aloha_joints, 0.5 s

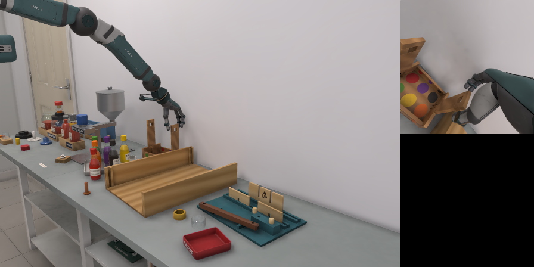R joints 16 94 43 5 -14, 755 -186 183, -1 -15 -99, 100 -7 0, 62, tips 15 8 124, 24 85 125, 7 85 126. Torso joints 980. Base. Camera -402 -1152 555, 79 56 -26, 58 -82 0
[0.271, 1.634, 0.758, 0.090, -0.246, 0.64, 0.015, 0.008, 0.124, 0.024, 0.085, 0.125, 0.007, 0.085, 0.126, 0.980, 0.000, 0.000, 0.000]

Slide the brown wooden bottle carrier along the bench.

[0.272, 1.688, 0.691, 0.100, -0.247, 0.65, 0.015, 0.008, 0.124, 0.024, 0.085, 0.125, 0.007, 0.085, 0.126, 0.980, 0.000, 0.000, 0.000]
